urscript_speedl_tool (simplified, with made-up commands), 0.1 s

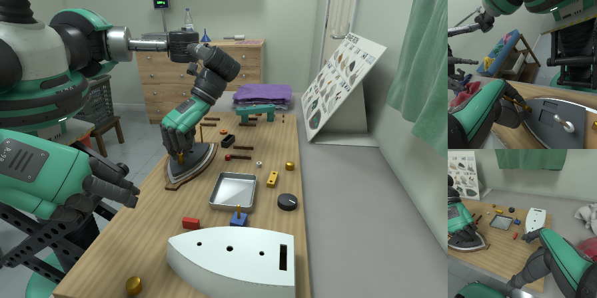R -192 211 292, -5 80 59, 96 20 -19, 96, tips 15 -9 124, 23 102 126, 7 103 125, -10 40 66, -21 39 60. L -116 294 523, -7 100 1, 82 5 57, 2, tips 14 -35 124, 16 -58 126, 7 -45 63, -10 -43 56, -22 -42 51. Base. Camera 364, -2 48 88, 100 4 0

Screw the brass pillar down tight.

right: speedl(in_tool([0.000, 0.000, 0.000, 0.00, 0.00, 0.00]), a=5)
right: rq_move(0)
right: set_thumb([0.000, 0.000, 0.000])
right: set_index([0.000, 0.000, 0.000])
right: set_middle([0.000, 0.000, 0.000])
right: set_ring([0.000, 0.000, 0.000])
right: set_little([0.000, 0.000, 0.000])
left: speedl(in_tool([0.000, 0.000, 0.000, 0.00, 0.00, 0.00]), a=5)
left: rq_move(255)
left: set_thumb([0.000, 0.000, 0.000])
left: set_index([0.000, 0.000, 0.000])
left: set_middle([0.000, 0.000, 0.000])
left: set_ring([0.000, 0.000, 0.000])
left: set_little([0.000, 0.000, 0.000])
set_base([0.000, 0.000, 0.00])
